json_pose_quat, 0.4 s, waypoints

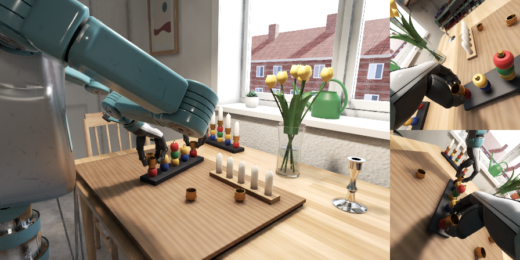R 382 -14 97, 1 -1 -100, 100 8 1, 29, tips 15 24 124, 24 68 125, 6 68 125. L 604 55 97, -1 1 -100, -49 87 1, 28, tips 15 -24 125, 25 -67 126, 6 -68 125. Base. Camera 19 -706 374, 60 77 -23, 79 -62 0
{"right": {"position": [0.382, -0.014, 0.097], "rotation": [0.004, 0.679, 0.734, 0.000], "gripper": 0.029, "thumb": [0.015, 0.024, 0.124], "index": [0.024, 0.068, 0.125], "middle": [0.006, 0.068, 0.125]}, "left": {"position": [0.604, 0.055, 0.097], "rotation": [0.001, 0.255, -0.967, -0.006], "gripper": 0.028, "thumb": [0.015, -0.024, 0.125], "index": [0.025, -0.067, 0.126], "middle": [0.006, -0.068, 0.125]}, "base": [0.000, 0.000, 0.000]}

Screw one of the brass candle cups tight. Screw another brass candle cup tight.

{"right": {"rotation": [0.000, 0.420, 0.908, 0.001], "gripper": 0.035, "thumb": [0.015, 0.021, 0.124], "index": [0.024, 0.072, 0.125], "middle": [0.006, 0.073, 0.125]}, "left": {"position": [0.604, 0.053, 0.097], "rotation": [0.001, 0.543, -0.840, 0.001], "gripper": 0.036, "thumb": [0.015, -0.022, 0.124], "index": [0.024, -0.072, 0.125], "middle": [0.006, -0.071, 0.125]}}
